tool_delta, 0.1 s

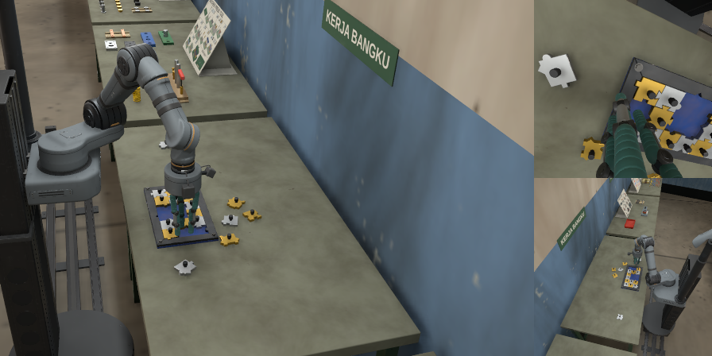R -176 1021 1390, -1 100 1, -99 -1 17, 29. Base. Camera 1074, 3 52 86, 100 -6 0

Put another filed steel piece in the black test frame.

R548486500500500536500 B500500500
